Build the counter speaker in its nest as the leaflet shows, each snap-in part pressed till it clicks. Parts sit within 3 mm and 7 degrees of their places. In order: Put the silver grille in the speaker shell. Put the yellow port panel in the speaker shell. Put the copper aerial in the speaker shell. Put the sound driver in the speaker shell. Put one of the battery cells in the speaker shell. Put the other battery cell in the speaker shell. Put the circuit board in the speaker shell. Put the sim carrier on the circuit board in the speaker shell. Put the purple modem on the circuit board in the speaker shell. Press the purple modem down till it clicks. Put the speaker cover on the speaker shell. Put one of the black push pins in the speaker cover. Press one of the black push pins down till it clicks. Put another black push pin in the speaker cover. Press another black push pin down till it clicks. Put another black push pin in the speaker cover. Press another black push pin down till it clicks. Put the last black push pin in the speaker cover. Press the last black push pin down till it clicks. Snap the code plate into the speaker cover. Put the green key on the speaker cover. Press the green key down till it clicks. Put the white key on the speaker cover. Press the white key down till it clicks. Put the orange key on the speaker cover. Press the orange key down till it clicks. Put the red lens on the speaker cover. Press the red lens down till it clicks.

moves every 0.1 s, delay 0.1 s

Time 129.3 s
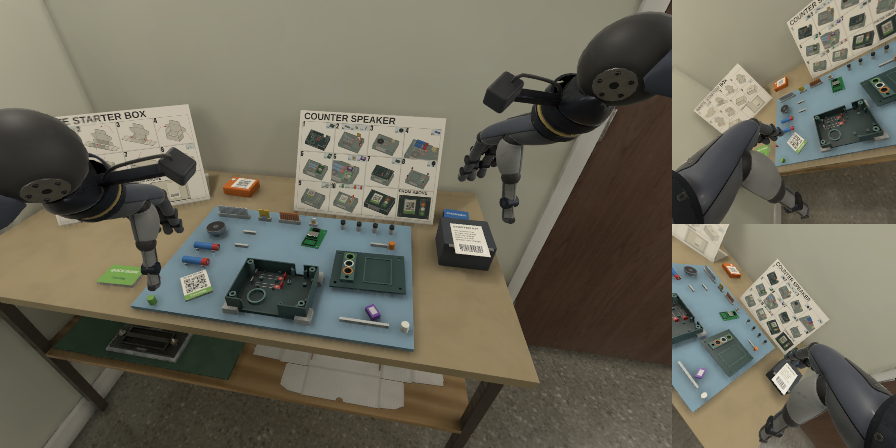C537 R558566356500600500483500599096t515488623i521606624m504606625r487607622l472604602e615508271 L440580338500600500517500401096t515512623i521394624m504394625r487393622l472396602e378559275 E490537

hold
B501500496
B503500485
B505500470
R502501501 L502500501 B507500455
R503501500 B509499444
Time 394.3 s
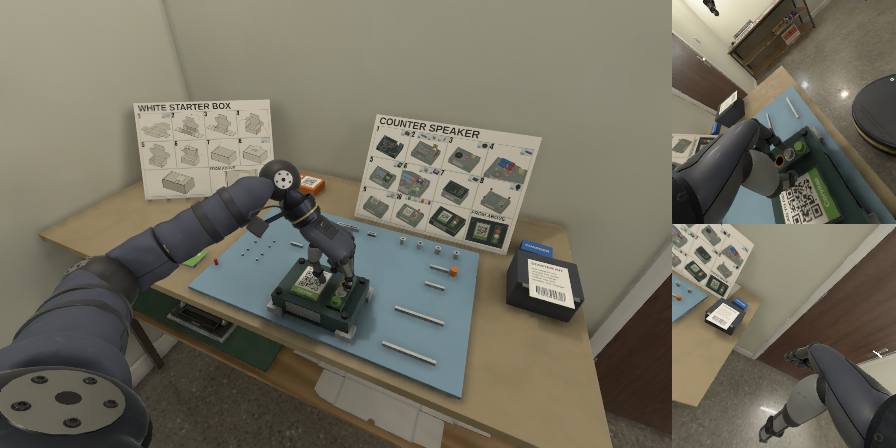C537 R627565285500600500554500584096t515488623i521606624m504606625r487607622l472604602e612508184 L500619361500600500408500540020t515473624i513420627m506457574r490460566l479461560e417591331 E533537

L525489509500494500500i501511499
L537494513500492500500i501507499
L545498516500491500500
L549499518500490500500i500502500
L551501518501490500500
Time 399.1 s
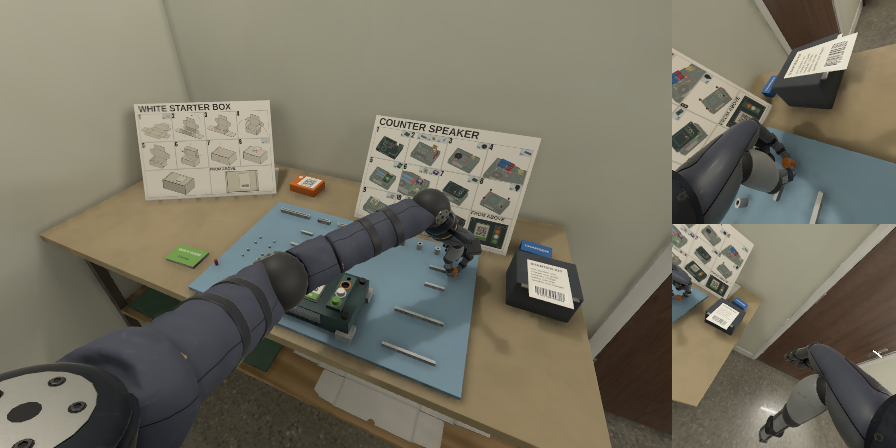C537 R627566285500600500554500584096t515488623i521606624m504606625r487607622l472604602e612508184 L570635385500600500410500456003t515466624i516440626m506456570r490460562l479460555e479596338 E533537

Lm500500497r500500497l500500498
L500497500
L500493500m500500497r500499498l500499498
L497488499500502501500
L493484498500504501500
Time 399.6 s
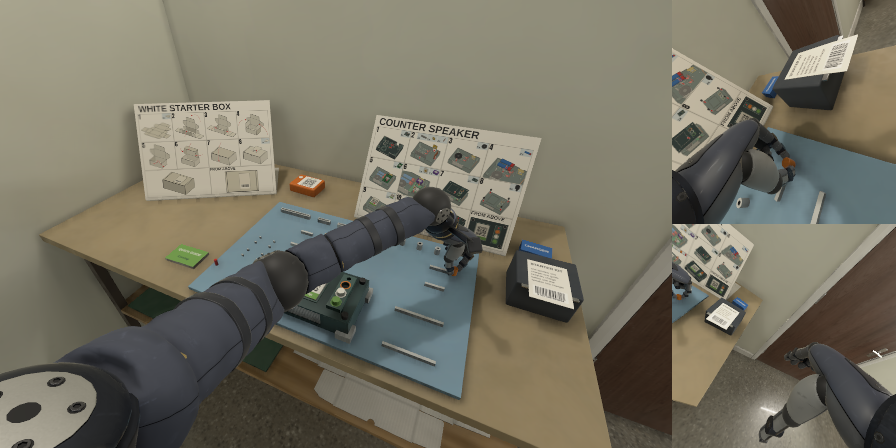C537 R627566285500600500554500584096t515488623i521606624m504606625r487607622l472604602e612508184 L570634385500600500410500456003t515466624i516440626m506456565r491459558l479460552e478595339 E533537

L485481495500508502500m500499498r499499499l500499499
L474480491501512503500
L464481489501514503500
L457484487500516503500r500499499
L454486485500517504500
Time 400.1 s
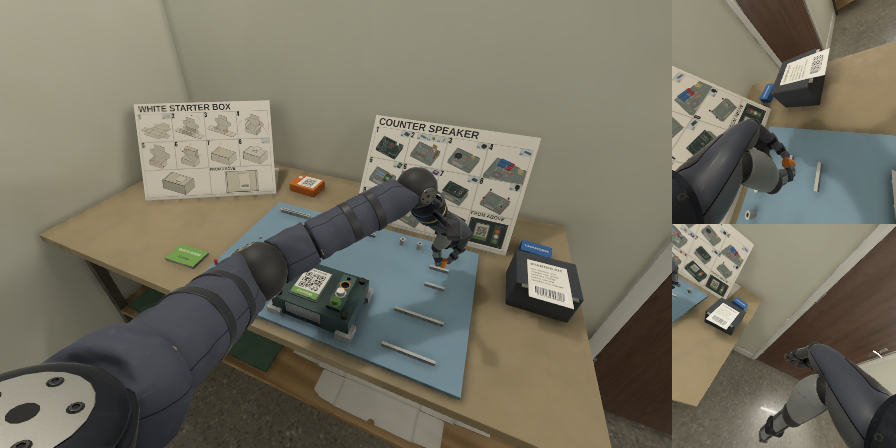C537 R627566285500600500554500584096t515488623i521606624m504606625r487607622l472604602e612508184 L557623381496600502403496475003t515466624i516440626m506455563r490458557l478458551e464593342 E533537

L453488484500518504500
L452489484499518504500
L452492484499517505500e462491501
L452493484499517505500e463491499
L452495484498517505500
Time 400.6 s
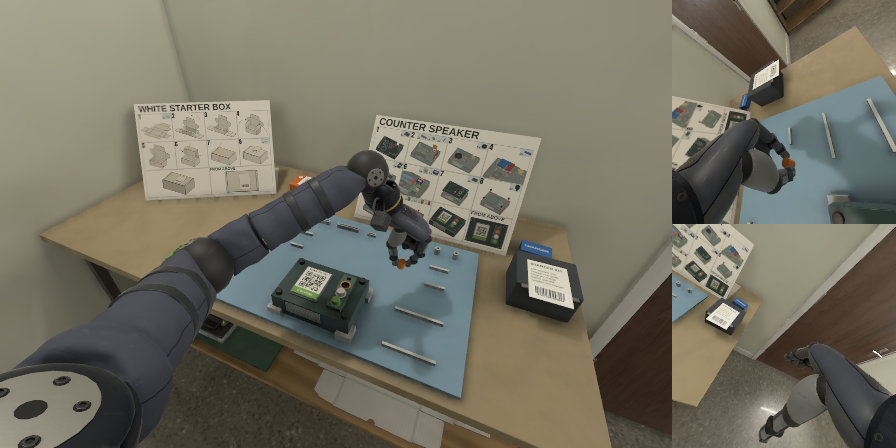C537 R627566285500600500554500584096t515488623i521606624m504606625r487607622l472604602e612508184 L531617372489599506401489507003t515466624i516440626m506455563r490458556l478458551e442590342 E533537

L456497485498516505500
L461499487498515505500
L469501490498513504500
L476504492498511503500
L485506495499508503500
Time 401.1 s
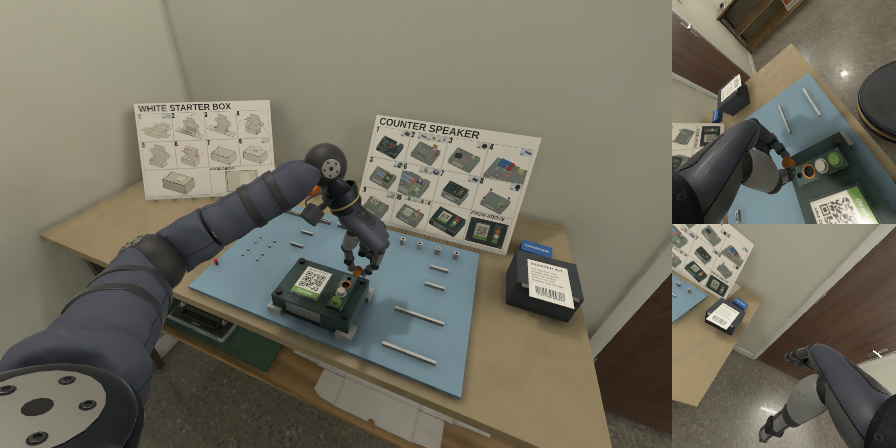C537 R627565285500600500554500584096t515488623i521606624m504606625r487607622l472604602e612508184 L510616365484598508408482534003t515466624i516440626m506455563r490458556l478458551e429588339 E533537

L492509498499504502500
L498508499499502501500
L500504500
L500501500
hold
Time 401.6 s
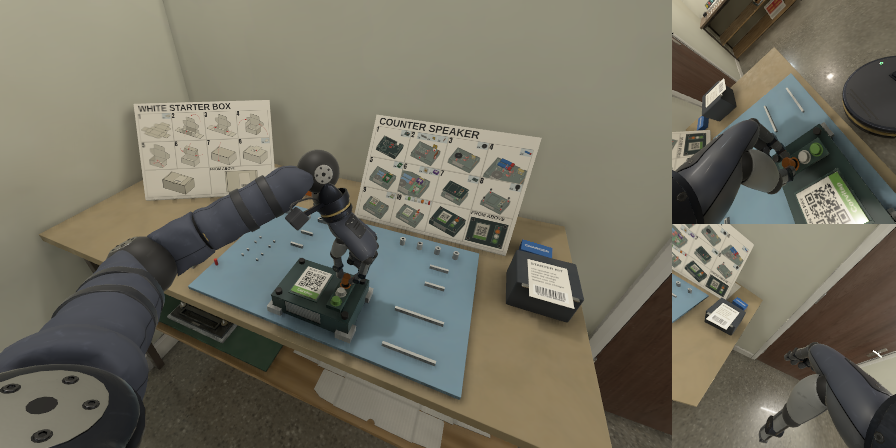C537 R627565285500600500554500584096t515488623i521606624m504606625r487607622l472604602e612508184 L507620364482598507410480540003t515466624i516440626m506455563r490458556l478458551e428589338 E533537

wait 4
L499500500
L499500500501500500500
L499502500
L499505500
L500505500
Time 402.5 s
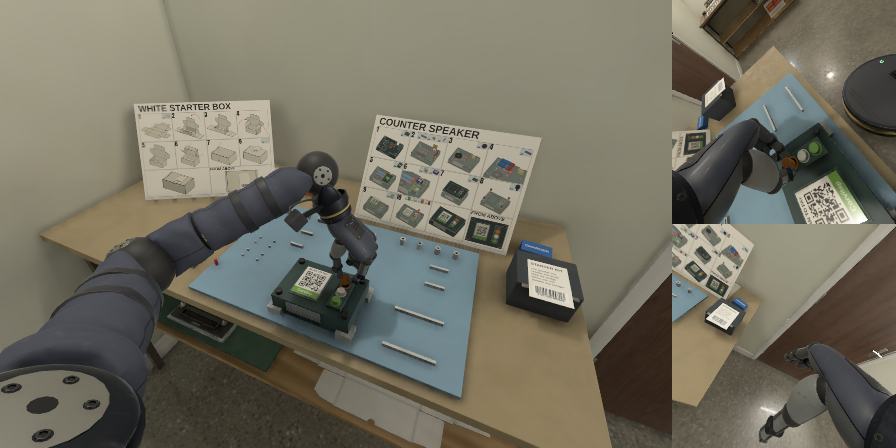C537 R627565285500600500554500584096t515488623i521606624m504606625r487607622l472604602e612508184 L506621364482598508410480540003t515466624i516440626m506455563r490458556l478458551e428589338 E533537

L501503499
L502502498
L503501498499500499500
L500501500497500494500
L497501501495500488500
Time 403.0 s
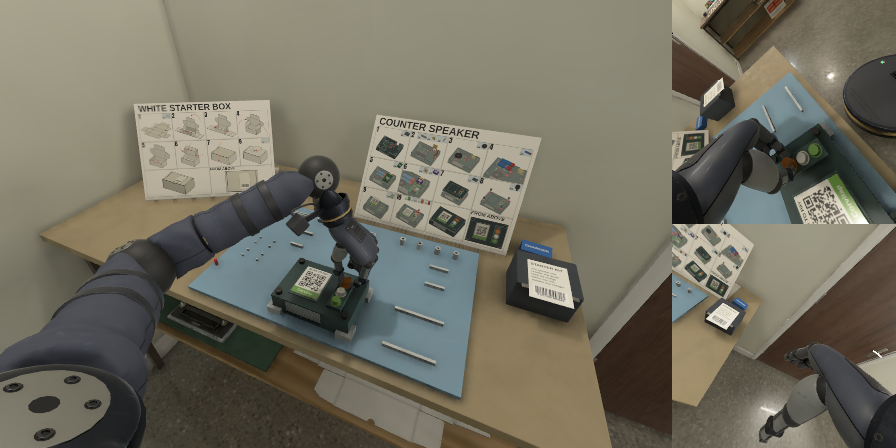C537 R627566285500600500554500584096t515488623i521606624m504606625r487607622l472604602e612508184 L507622364486599506410484540003t515466624i516440626m506455563r490458556l478458551e427590337 E533537

L495501502493499485500
L494501502494499486500
L496502502497500493500
L499502501
L500501500500500501500t501492498i502510496r500499499
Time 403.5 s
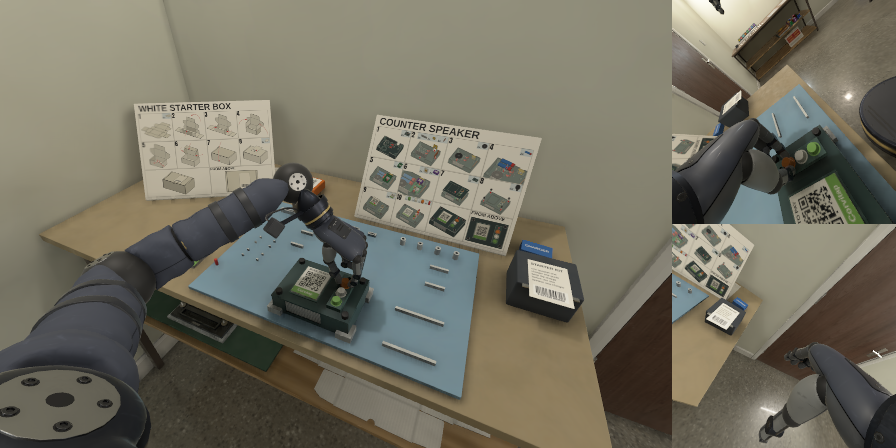C537 R627565285500600500554500584096t515488623i521606624m504606625r487607622l472604602e612508184 L506623364503600498408504540003t515466624i516440626m506455563r490458556l478458551e421592334 E533537

hold
hold
L500500500
hold
hold
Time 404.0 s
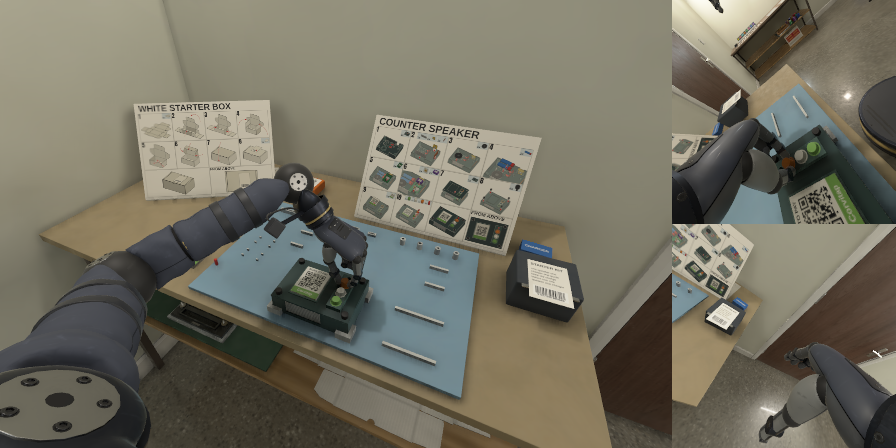C537 R627565285500600500554500584096t515488623i521606624m504606625r487607622l472604602e612508184 L506623364503600499408503540004t515467624i516441625m506455563r490457556l478458551e421592334 E533537

Lt501495499i501505499
Lt500499500i500499500
Lt500501500i500498500
Lt500503500i499497500
Lt500504500i499497500
Lt500504500i500497500m500500501r500500501
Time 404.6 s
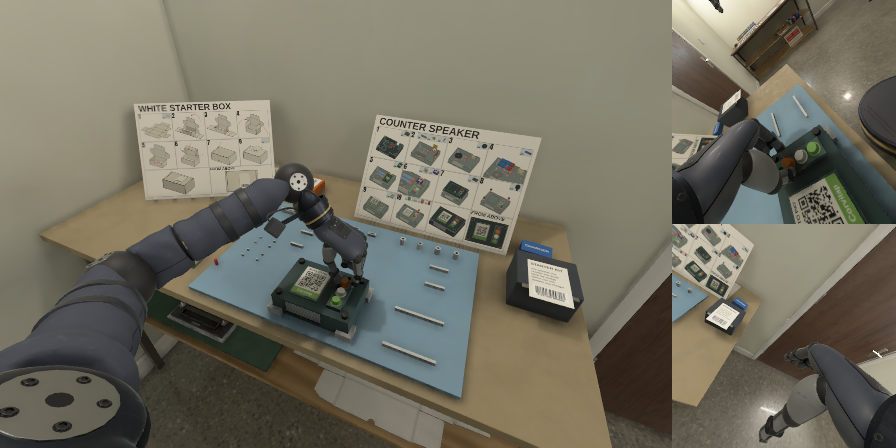C537 R627565285500600500554500584096t515488623i521606624m504606625r487607622l472604602e612508184 L506623364503600499408503540008t515469624i516438625m506455563r490457556l478458551e421592334 E533537

L500500500i500498500m500502503r500502504l500500503
Li499498500m500502505l500501503
Lm500502505r500502506l501502506
Lm500500507r500501505
L499495500r500500504l500500503
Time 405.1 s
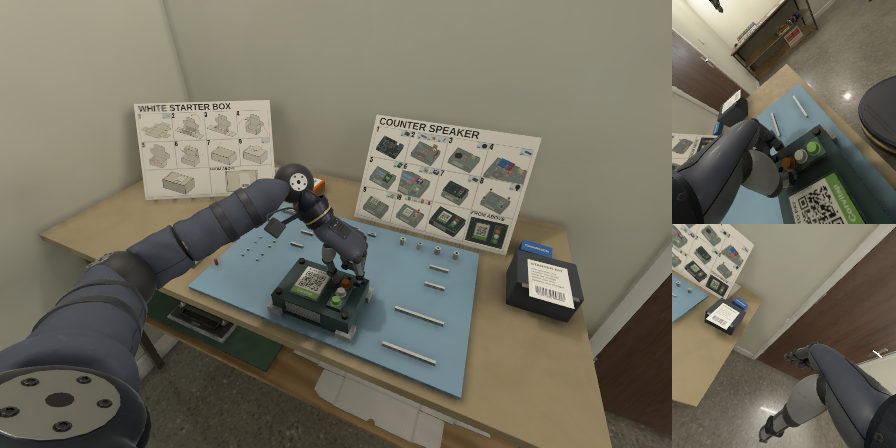C537 R627565285500600500554500584096t515488623i521606624m504606625r487607622l472604602e612508184 L506623364503600499408503540011t515472624i515434625m506458568r490460562l479460556e421592334 E533537

L498487500501500501500r500500502l500500502
L495486502m500499502r500500502
L489492505501500502500
L489499506l500501501
L494504504
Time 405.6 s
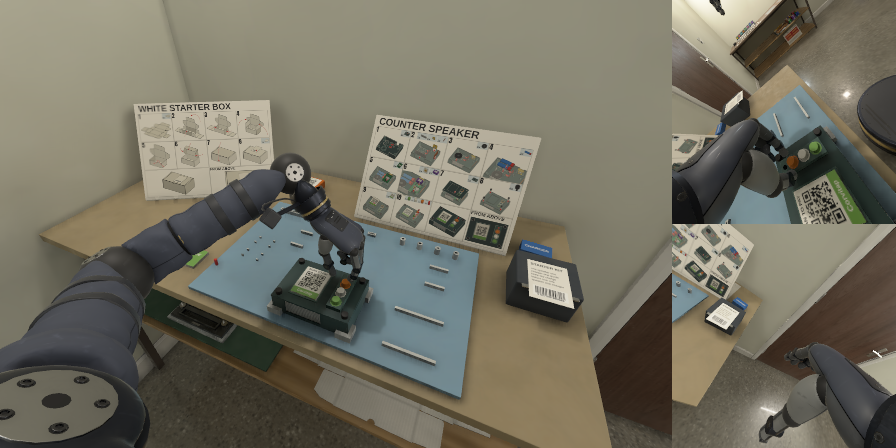C537 R627565285500600500554500584096t515488623i521606624m504606625r487607622l472604602e612508184 L502618366500600500408500540012t515472624i515434625m507457574r490460565l479461559e420589334 E533537

L498507501
L500507500
L501507500
L500509500
L499512501i500498501
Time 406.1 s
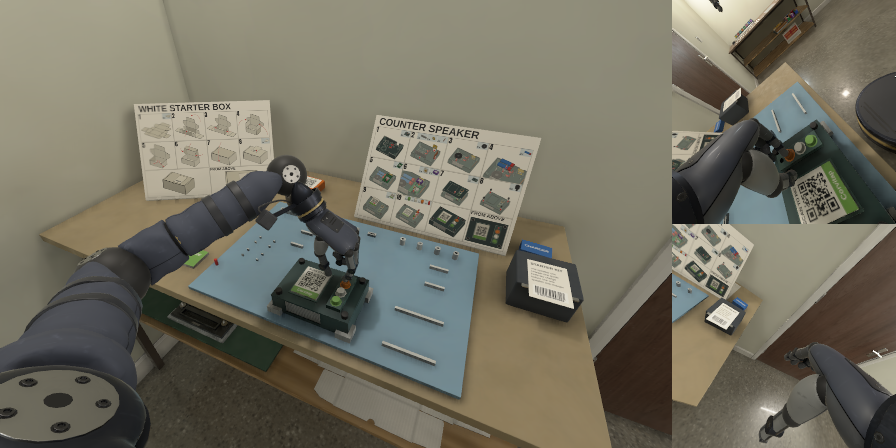C537 R627565285500600500554500584096t515488623i521606624m504606625r487607622l472604602e612508185 L502621367501600500408501540011t515472624i515435625m507456574r490460566l478461560e420590334 E533537

L499514502
L500515502
L502515501i499496501
L501515500i499494502
L498514499i498492503
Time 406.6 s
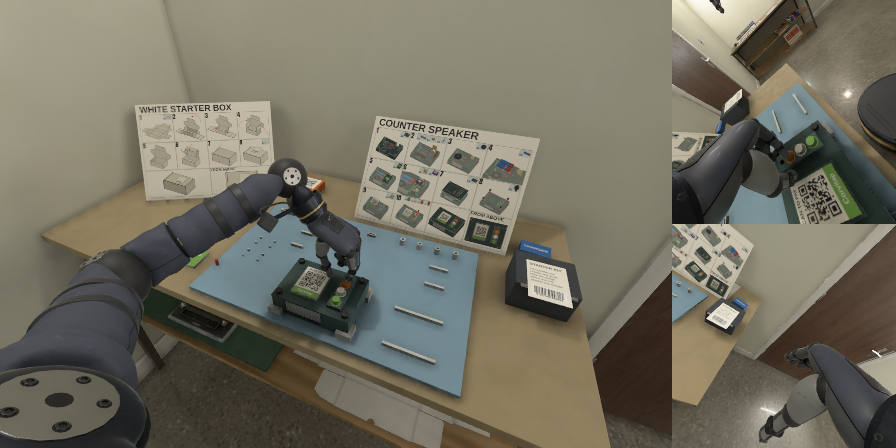C537 R627566286500600500554500584096t515488623i521606624m504606625r487607622l472604602e612508185 L503621367502600500408502540009t515472624i516440623m507456574r490460566l478461560e420591335 E533537

L494514499i498490503
L492514501i498488503
L493515502
L495515504i499490502
L497515505
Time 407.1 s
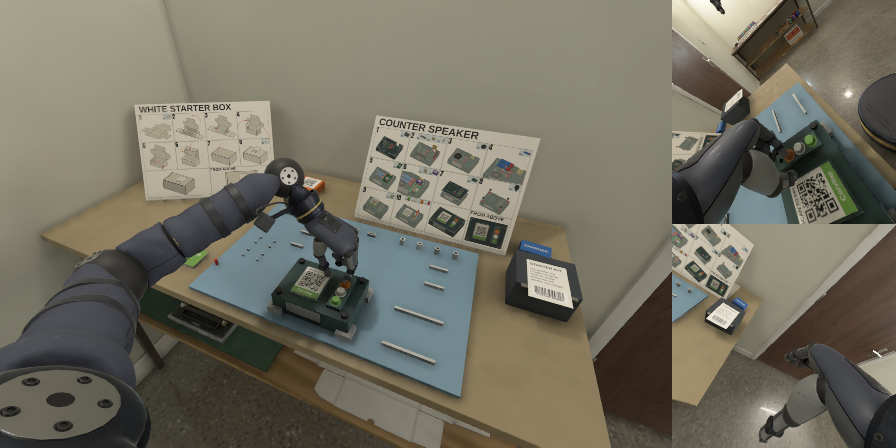C537 R627565286500600500554500584096t515488623i521606624m504606625r487607622l472604602e612508185 L501621367503600500408503540012t515472624i515434625m507456574r490460566l478461560e419590334 E533537

L501516506
L503516505
L505516503i498494502
L504516501
L503515499i497491502
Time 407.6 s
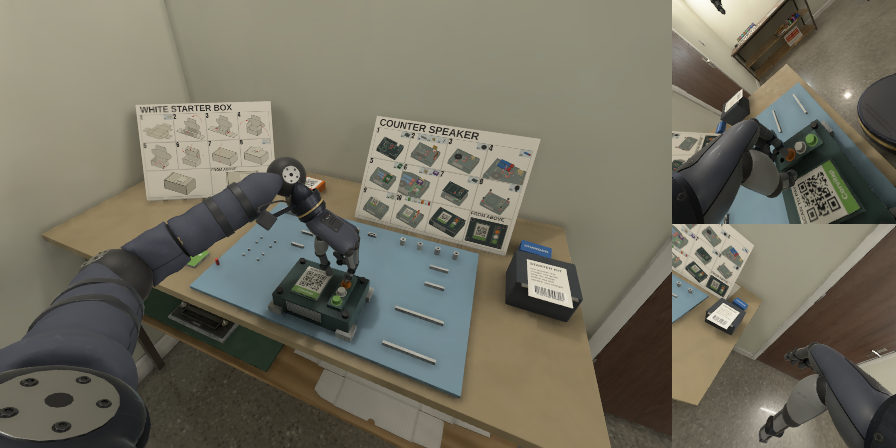C537 R627565286500600500554500584096t515488623i521606624m504606625r487607622l472604602e613508186 L503621368503600500409503541011t515472624i516437625m507456574r490460566l478461560e421591335 E533537

L500515500i497488502
L497515502i497486502
L496515503i497484503
Li497485502
Li497485502
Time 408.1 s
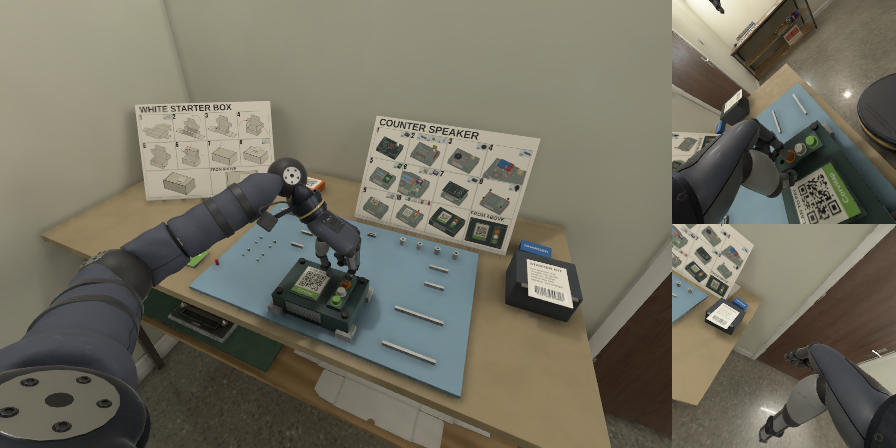C537 R627565286500600500554500584096t515488623i521606624m504606625r487607622l472604602e612508185 L502621367502600500409502540011t515472624i515437625m507456574r490460566l478461560e420591335 E533537

Li497485502
Li497485502
L499512502t501496499i500497501
L499507501t501487497i501509498m500500498r500500499l501499498
L500502500t502478493i503520493m500500497r500500497l501500497
L499497500t503473489i505528488m500500497l501500497
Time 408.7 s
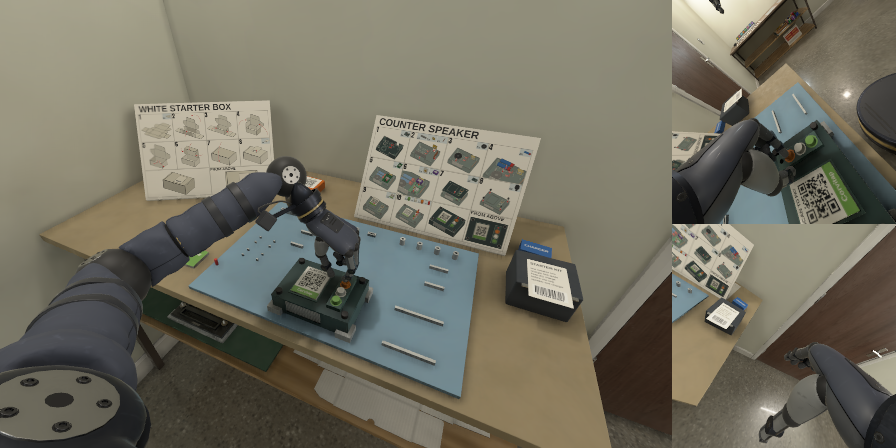C537 R627565285500600500554500584096t515488623i521606624m504606625r487607622l472604602e612508184 L502621366501600500408501540000t516460621i516444623m507456572r490460564l479461558e419590334 E533537

L496491500t502484493i503517492m500500497r500500497l501500497
L493486501501501501500t499513504i498489504m500500502r500500502l500500502
L485487505t499514504i498488504r500500502
L474492511500502500500r500500503
L463496515499503500500m499500502l500500501e482487494
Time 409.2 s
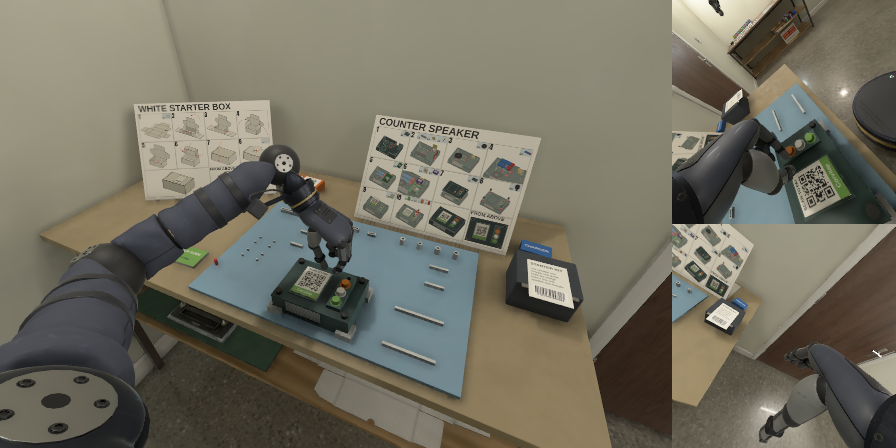C537 R627565285500600500554500584096t515488623i521606624m504606625r487607622l472604602e612508184 L495615369500600501409500542007t515469624i515437625m507456573r490460565l479461559e416587333 E533537

L457498517500503500500t500501500l500500501
L454499518500503500500m500500501
L454501518500503500500
L455502518500503500500
L455503517500503501500
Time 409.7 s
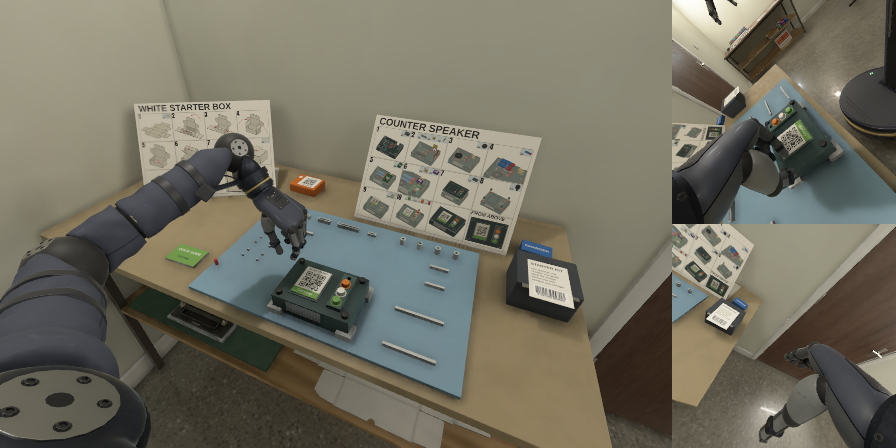C537 R627565285500600500554500584096t515488623i521606624m504606625r487607622l472604602e612508184 L470615378501600500412501547009t515470624i515436625m506456574r490460566l479461560e408581329 E533537

L454504518500503501500
L454505518500503501500
L455506517500503501500
L456507517500503501500
L460508516500503501500
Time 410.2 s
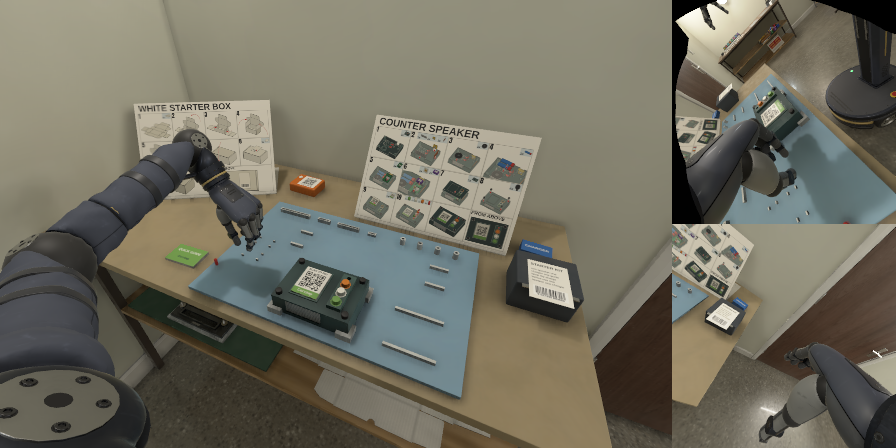C537 R627565285500600500554500584096t515488623i521606624m504606625r487607622l472604602e612508184 L445618388500600500415500552009t515470624i515436625m506456574r490460566l479461560e407579330 E533537

L464509514
L470510512500502501500
L477511510500502501500
L485512507500502501500
L492512503
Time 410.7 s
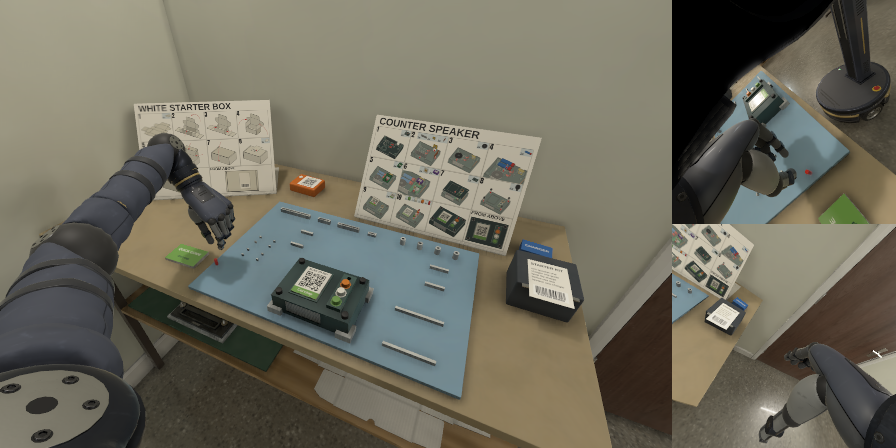C537 R627565285500600500554500584096t515488623i521606624m504606625r487607622l472604602e612508184 L430623394500600500417500555009t515470624i515436625m506456574r490460566l479461560e413578334 E533537

L497509501
hold
hold
hold
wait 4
L499507498
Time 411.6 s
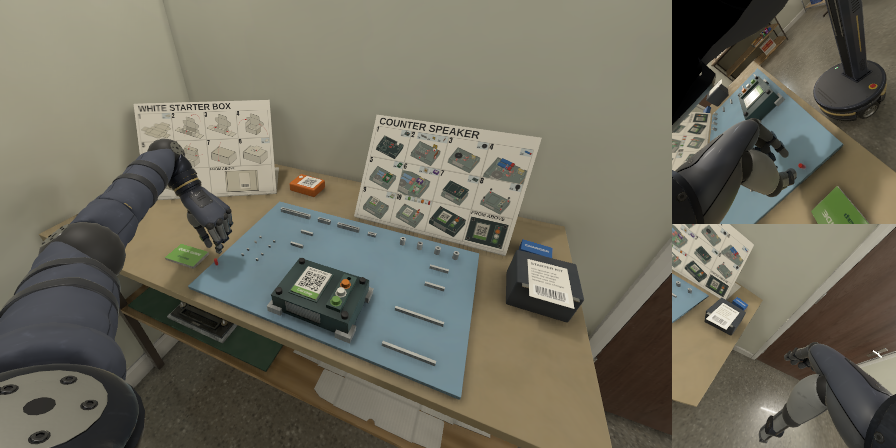C537 R627565285500600500554500584096t515488623i521606624m504606625r487607622l472604602e612508184 L429626394500600500417500555009t515470624i515436625m506456574r490460566l479461560e414579334 E533537

L498514496
L498517497
L499517499500501499500
L500514500
L500510500
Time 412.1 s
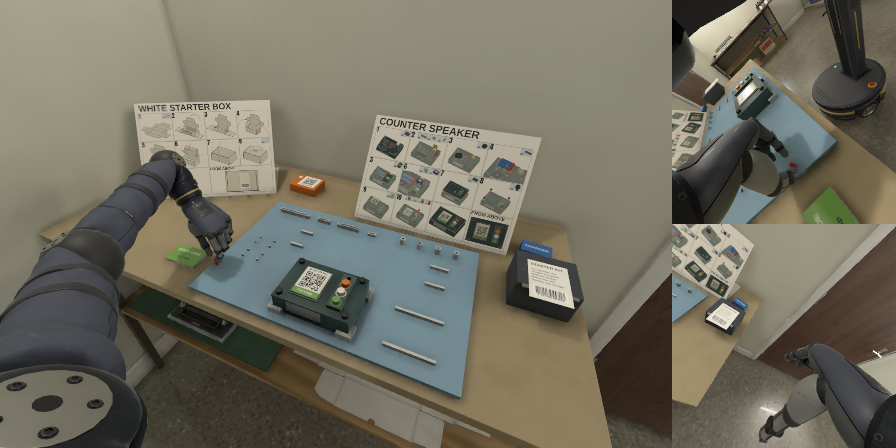C537 R627565285500600500554500584096t515488623i521606624m504606625r487607622l472604602e612508184 L428633393501600500417501556009t515470624i515436625m506456574r490460566l479461560e414582334 E533537

hold
L500501499
hold
hold
Lt500496500i500504500
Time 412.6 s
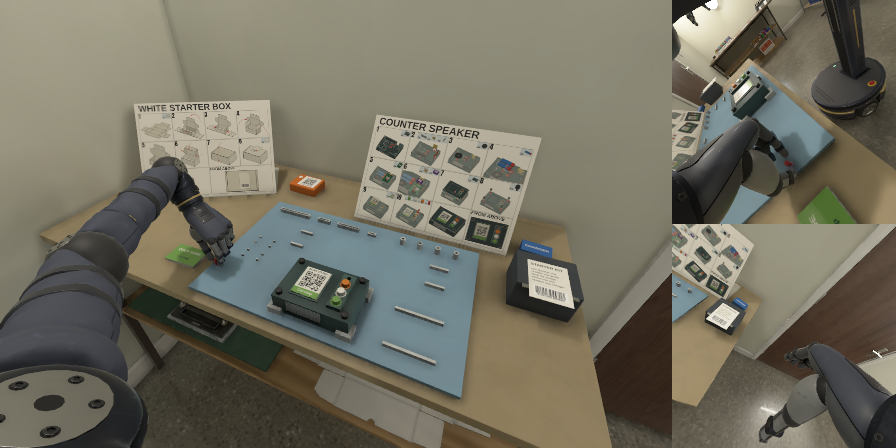C537 R627565285500600500554500584096t515488623i521606624m504606625r487607622l472604602e612508184 L428635393500600500417500556009t515470624i515436625m506456574r490460566l479461560e414582333 E533537

hold
Lt500496500i501505500
Lt500496500i501505500
Li501505500
Lt500496500i500505500
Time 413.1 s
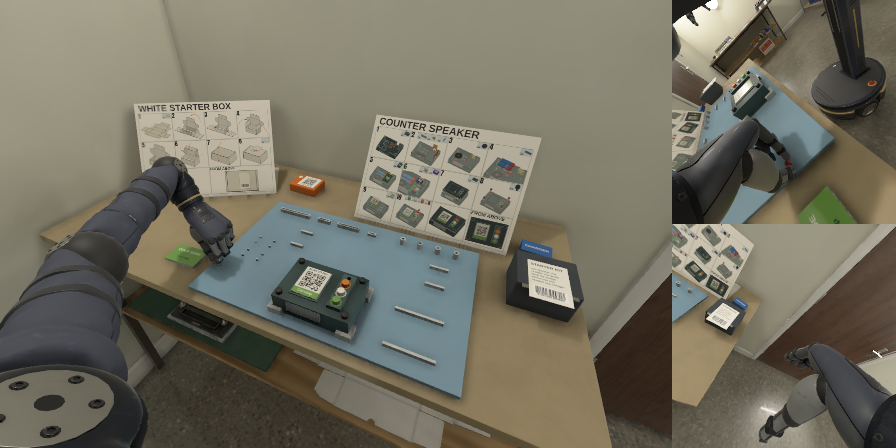C537 R627565285500600500554500584096t515488623i521606624m504606625r487607622l472604602e612508184 L428635393500600500417500556000t515464624i516443626m506456574r490460566l479461560e414582333 E533537

Lt500496500i500505500
Lt500497499i500504498
Lt501493497i502508496m500500497r500499498l500499498
Lt501492497i502509496r500500497l501500497
Lt501491497m500500497l501500497
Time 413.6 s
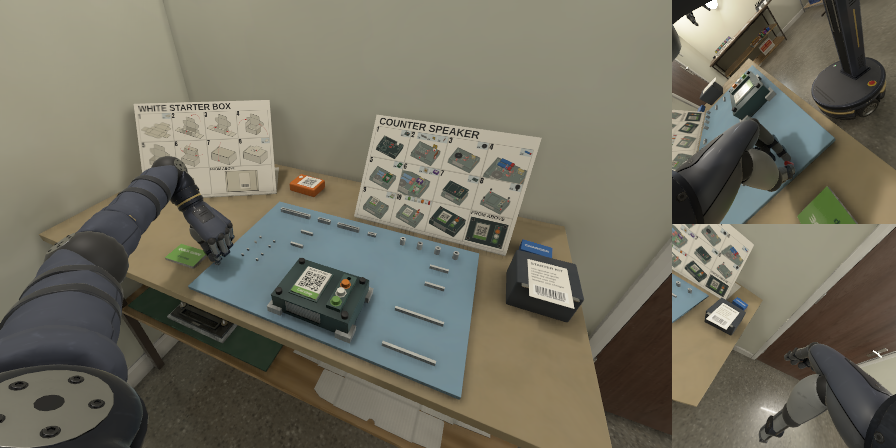C537 R627565285500600500554500584096t515488623i521606624m504606625r487607622l472604602e612508184 L428635393500600500417500556000t515463624i517445625m506456572r490459564l479461558e414582333 E533537

Lm500500497r500500497l501500497
Lm500500497r500500497
Lm500500497l500500498
Lm500500497r499500497l500500498
L500495500
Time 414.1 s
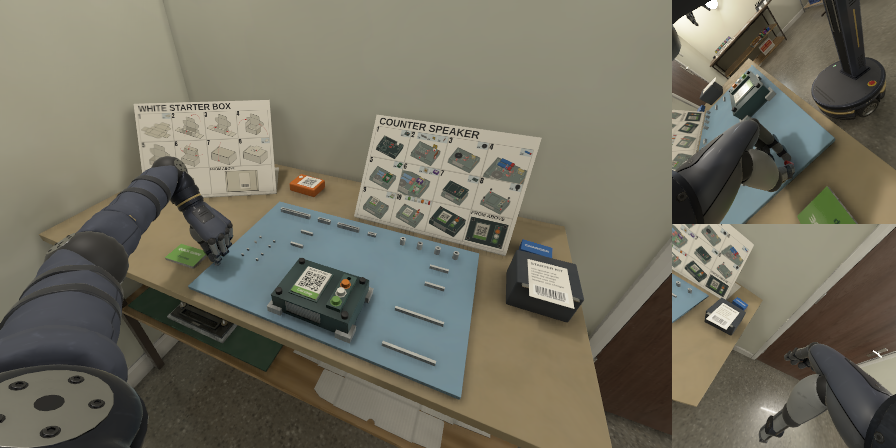C537 R627565285500600500554500584096t515488623i521606624m504606625r487607622l472604602e612508184 L428635393500600500417500556000t515463624i517445625m507456567r490460560l479461554e414582333 E533537

L501490500m500500497r500499497l500499498
L506485498501501501500
L512483496501503501500m500500497e491494495
L523483492502505501500m500499498r499499499l500499499e489494495
L534483489502507501500
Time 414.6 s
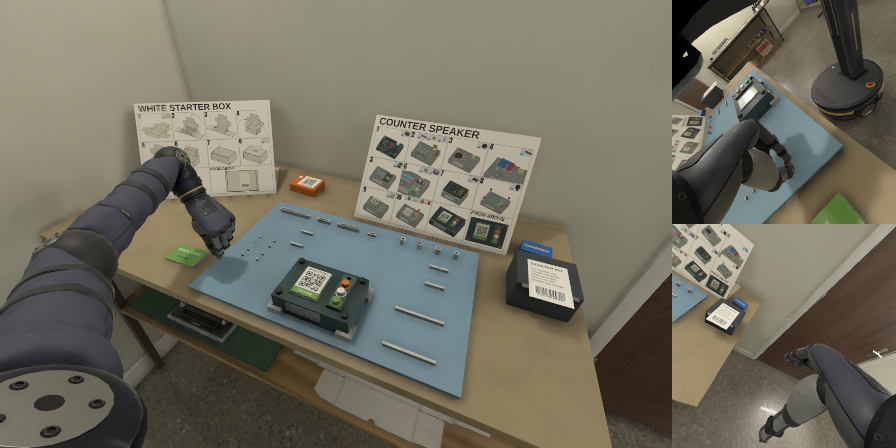C537 R627565285500600500554500584096t515488623i521606624m504606625r487607622l472604602e612508184 L434628391499600502420498560000t515463624i517445625m507456563r490459557l479459552e410580331 E533537

L542485486502508501500
L546486485502509501500r500498499l500499499
L548488484502509501500
L549490484503508501500
L549492484503508501500
